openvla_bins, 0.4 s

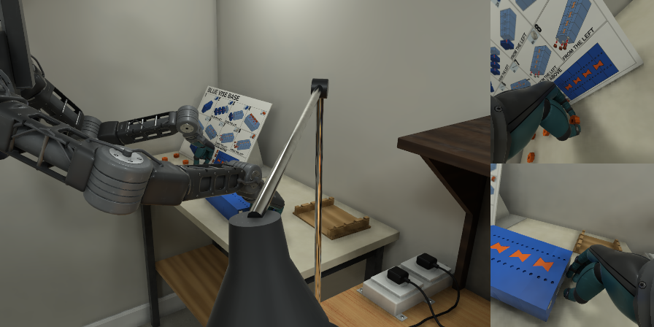R 45 153 1234, -17 76 63, 88 -16 44, 20, tips 14 29 125, 24 64 125, 6 64 125, -10 40 66. L -161 12 1607, -25 86 44, -62 20 -76, 8, tips 15 -30 124, 15 -62 125, 7 -44 64, -10 -42 56. Base. Camera 595, 0 -94 -34

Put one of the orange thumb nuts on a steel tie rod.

127 127 128 128 128 128 54 128 128 128 128 128 128 128 128 128 128 128 128 164 144 75 27 156 74 0 128 128 128 128 128 128 128 127 127 128 127 127 128 128 128
